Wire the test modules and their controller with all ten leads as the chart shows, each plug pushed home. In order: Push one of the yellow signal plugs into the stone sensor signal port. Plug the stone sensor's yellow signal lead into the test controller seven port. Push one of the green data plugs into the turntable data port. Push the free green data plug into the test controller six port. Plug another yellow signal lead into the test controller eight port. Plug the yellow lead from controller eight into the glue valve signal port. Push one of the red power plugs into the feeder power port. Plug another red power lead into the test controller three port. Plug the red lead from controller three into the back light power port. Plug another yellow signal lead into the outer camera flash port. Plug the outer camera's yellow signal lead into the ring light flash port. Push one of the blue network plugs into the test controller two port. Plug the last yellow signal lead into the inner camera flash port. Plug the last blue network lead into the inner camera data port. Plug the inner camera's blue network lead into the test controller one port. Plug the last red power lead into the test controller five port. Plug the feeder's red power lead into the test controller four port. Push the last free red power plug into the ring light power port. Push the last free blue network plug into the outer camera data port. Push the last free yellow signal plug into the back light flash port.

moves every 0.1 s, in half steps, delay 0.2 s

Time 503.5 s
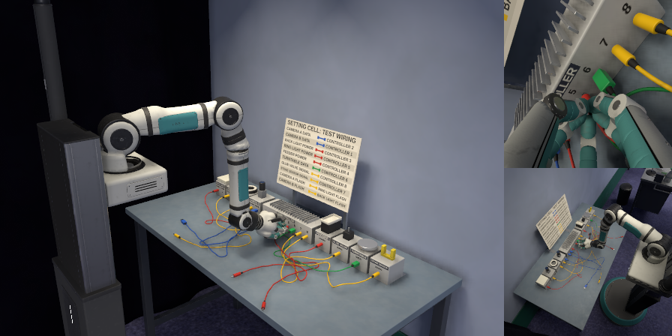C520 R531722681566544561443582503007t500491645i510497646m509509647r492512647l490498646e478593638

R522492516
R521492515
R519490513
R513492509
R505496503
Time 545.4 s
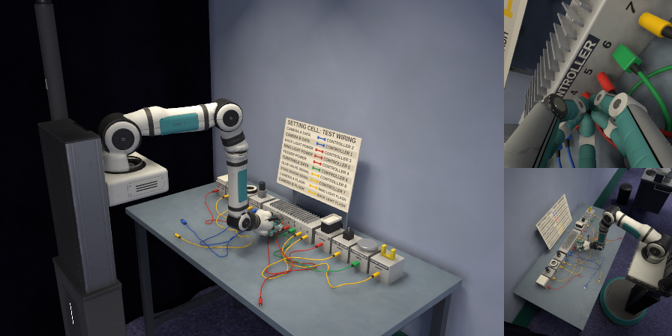C520 R526722688561540568443582502006t500489647i512496647m508509647r492509647l488496647e478595640

Rt500498499i499500499m477494486r522489484l501500499
R497498497t500495499i503499499m479498487r519493484l497499499
R500498500t500492500i506499499m482502487r517497485l494498499
R502498499t500490500i509498499m485506488r514501486l491498499
R499498498i507498500m486507489r514501487l493498500
Rm486506492r513501490
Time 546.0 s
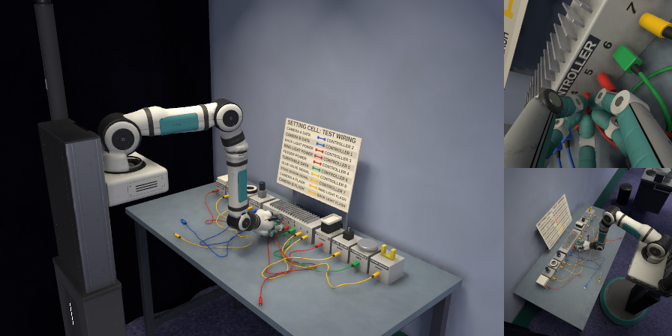C520 R526722688561540568443582503011t500485646i514495646m508510645r492510645l486495646e478595640

R494500495500500500500m487505494r513500492
Rm487504496r512499494
R494500495m488504496r512498495
Rm489503497r511498496
Rm489504498r511498497
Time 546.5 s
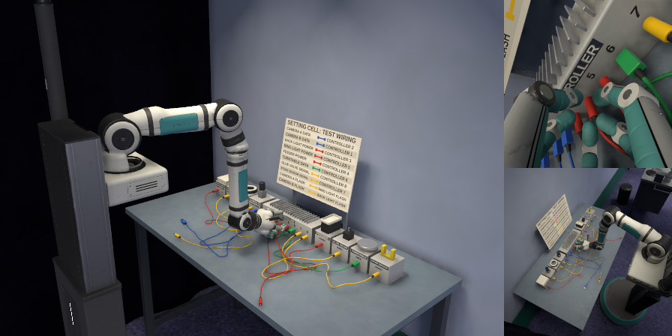C520 R527721689561540568444582503024t500478646i521493646m508517642r491517642l479493646e478596640

R496496495m490503499r510498498
R497490490m490503499r509498498
R498480486m491503499r509497498
R494470479t500501500i499501500m499501501r501499500l501500500
R481454470t500504500i496501500m505499501r496500500l504501500
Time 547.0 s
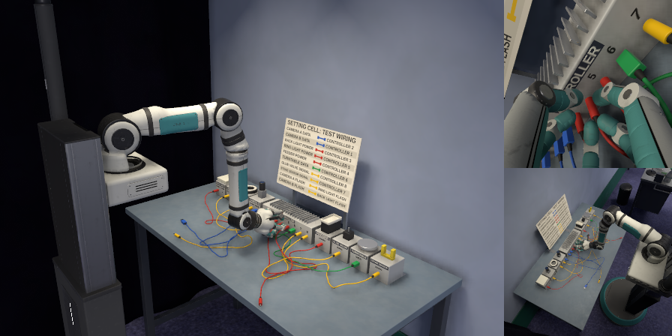C520 R527721688561540568443582503027t500478646i521493646m508520644r491519645l479493646e478594640

R471444467500496500500t500502499i496501498m504493499r497496499l504501498
R477450465496482495500t500505498i491503496m500490497r501492498l509503496
R484464461491464490500t500501501i499500501m502498501r499499502l501501501
R489476451488452487500t500499501i503499502r498501502l497499502
R490482440487448483500t500501500i499501500m500499500r500499500l501500500
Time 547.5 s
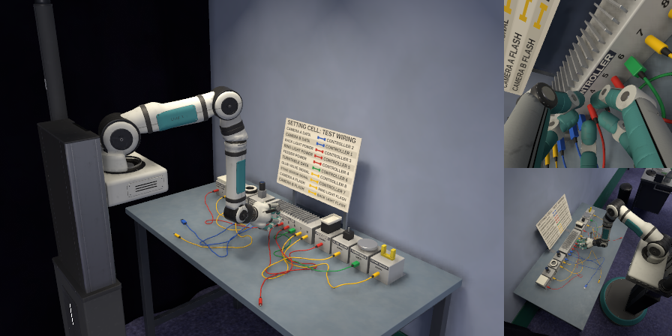C520 R523710681558540571444583499022t500481645i516495645m510516645r490515644l484494645e478583634

R491486436484448480500t500500501i501500501m501501501r500500501l499500501
R491490436482446476500t500501500i499500500m500499500r500499500l501500500
R492494440482446474500t500504498i494502497m497496497r503496497l505502497
R495496441482448474500t500499500i501500500m499499500r500500501l499500500
R494498445482450474500t500499501m500500501r500501501
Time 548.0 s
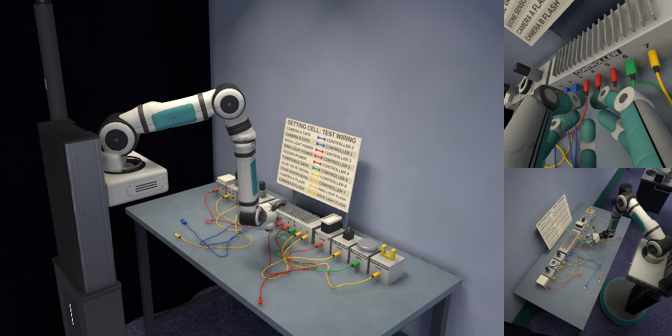C520 R519705667529544585467588466021t500482647i517495646m512516646r489515646l483494646e482577612

R495498447480450475500r499502502
R495498449480450475500i502499501
R496498453480450475500
R495500456480450475500
R493498456478450475500
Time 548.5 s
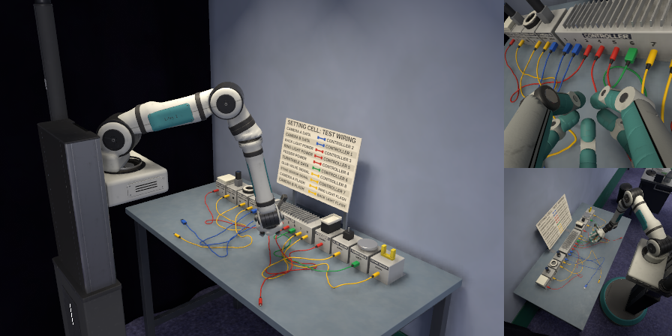C520 R517705653502555583508583445020t500482647i517495646m511515646r489515647l483495646e482574601

R495498456478450475500
R496498457479450477500
R494500460479448479500
R495500462478448482500
R495500462478448482500
